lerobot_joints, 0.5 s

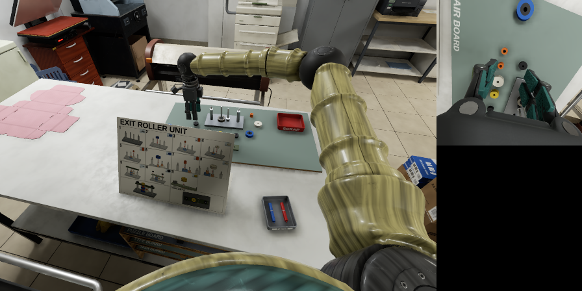R joints 97 37 71 77 99 77 -20, 897 -253 125, 0 0 -100, 84 -54 0, 55. Torso joints 809. Base. Head -24 46. Camera 124 -33 719, 64 -29 -72, -41 -91 0
{"j1.pos": 97.2, "j2.pos": 37.4, "j3.pos": 70.9, "j4.pos": 77.0, "j5.pos": 98.9, "j6.pos": 77.0, "j7.pos": -20.0, "grip.pos": 49, "t1.pos": 808.8, "forward.pos": 0.0, "left.pos": 0.0, "turn_left.pos": 0.0, "pan.pos": -24.2, "tilt.pos": 45.8}

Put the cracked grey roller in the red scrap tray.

{"j1.pos": 98.3, "j2.pos": 42.9, "j3.pos": 70.2, "j4.pos": 73.3, "j5.pos": 99.9, "j6.pos": 78.4, "j7.pos": -29.3, "grip.pos": 49, "t1.pos": 808.8, "forward.pos": 0.0, "left.pos": 0.0, "turn_left.pos": 0.0, "pan.pos": -24.1, "tilt.pos": 45.7}
